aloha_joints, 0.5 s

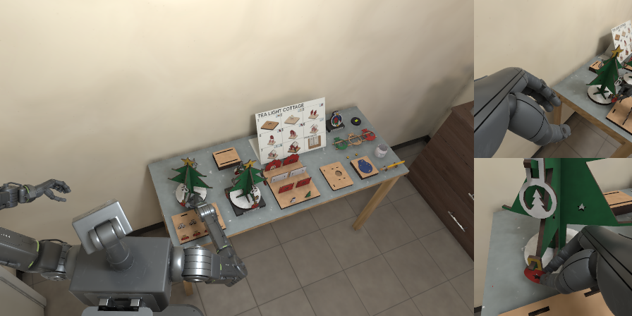R joints 10 27 -29 92 31 -39 54, 528 -120 892, 11 65 -76, 97 -24 -6, 0, tips 13 32 105, 14 44 106, 6 37 57, -8 35 51, -18 34 46. L joints 5 139 -39 127 35 34 113, 372 314 1219, -6 -64 -76, -100 9 0, 27, tips 13 -20 105, 18 -59 106, 4 -59 105, -10 -59 102, -23 -61 92. Torso joints 868. Base. Camera -323 -280 2436, 59 -4 -80, 0 -100 5
[0.081, 2.432, -0.686, 2.222, 0.619, 0.592, 1.970, 0.33, 0.013, -0.020, 0.105, 0.018, -0.059, 0.106, 0.004, -0.059, 0.105, -0.010, -0.059, 0.102, -0.023, -0.061, 0.092, 0.175, 0.468, -0.498, 1.611, 0.547, -0.672, 0.947, 0.00, 0.013, 0.032, 0.105, 0.014, 0.044, 0.106, 0.006, 0.037, 0.057, -0.008, 0.035, 0.051, -0.018, 0.034, 0.046, 0.868, 0.000, 0.000, 0.000]

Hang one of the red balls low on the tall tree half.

[0.081, 2.432, -0.687, 2.222, 0.619, 0.593, 1.970, 0.33, 0.013, -0.020, 0.105, 0.018, -0.059, 0.105, 0.004, -0.059, 0.105, -0.010, -0.059, 0.102, -0.023, -0.061, 0.092, 0.181, 0.468, -0.502, 1.599, 0.555, -0.665, 0.938, 0.00, 0.013, 0.031, 0.105, 0.014, 0.045, 0.106, 0.006, 0.037, 0.057, -0.009, 0.035, 0.050, -0.018, 0.033, 0.046, 0.868, 0.000, 0.000, 0.000]
